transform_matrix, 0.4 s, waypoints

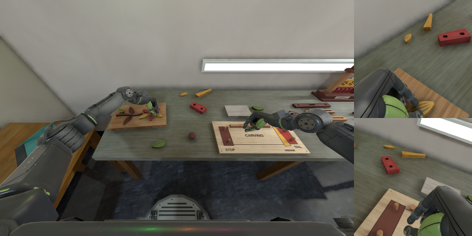R 439 -337 866, -2 38 -93, 100 4 -1, 0, tips 15 38 124, 16 56 126, 7 43 74, -10 40 66, -21 39 60. L 612 126 798, -22 -34 -91, -91 42 6, 1, tips 15 -34 125, 16 -57 126, 6 -43 75, -10 -40 66, -21 -39 60. Base. Head 0 49. Camera 100 -1 1328, 66 0 -75, 0 -100 0
right matrix: -0.036 0.999 -0.022 0.439 0.925 0.042 0.378 -0.337 0.379 -0.007 -0.925 0.866; gripper: 0.000; thumb: 0.015 0.038 0.124; index: 0.016 0.056 0.126; middle: 0.007 0.043 0.074; ring: -0.010 0.040 0.066; little: -0.021 0.039 0.060
left matrix: -0.363 -0.905 -0.221 0.612 -0.839 0.421 -0.344 0.126 0.404 0.061 -0.913 0.798; gripper: 0.001; thumb: 0.015 -0.034 0.125; index: 0.016 -0.057 0.126; middle: 0.006 -0.043 0.075; ring: -0.010 -0.040 0.066; little: -0.021 -0.039 0.060
base: 0.000 0.000 0.000
head: 0.000 0.851

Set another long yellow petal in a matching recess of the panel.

right matrix: -0.036 0.999 -0.022 0.438 0.925 0.042 0.378 -0.337 0.378 -0.007 -0.926 0.866; thumb: 0.015 0.038 0.125; middle: 0.007 0.043 0.075; ring: -0.010 0.040 0.067
left matrix: -0.345 -0.902 -0.261 0.611 -0.845 0.419 -0.331 0.125 0.408 0.107 -0.907 0.794; gripper: 0.000; thumb: 0.015 -0.038 0.125; index: 0.016 -0.056 0.126; little: -0.021 -0.039 0.059
head: 0.000 0.849
